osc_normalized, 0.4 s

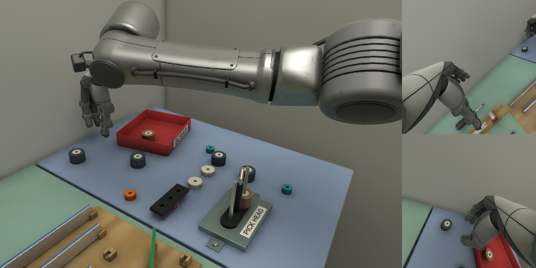R 831 -210 921, 2 6 -100, 99 -14 1, 38, tips 14 24 134, 25 77 135, 6 78 136, -11 78 131. L 649 184 1100, 0 0 -100, -100 0 0, 104, tips 9 10 133, 25 -112 135, 6 -113 135, -11 -113 131. Base. Camera 302 77 1220, 58 -67 -48, -74 -67 5

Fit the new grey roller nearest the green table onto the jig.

[0.064, 0.253, -0.140, 0.048, -0.006, -0.411, 0.27, 0.000, 0.000, 0.000, 0.000, 0.000, 0.000, 0.000, 0.000, 0.000, 0.000, 0.000, 0.000, -0.001, 0.005, 0.000, 0.000, 0.000, 0.000, -1.00, 0.000, 0.000, 0.000, 0.000, 0.000, 0.000, 0.000, 0.000, 0.000, 0.000, 0.000, 0.000, 0.000, 0.000, 0.000]
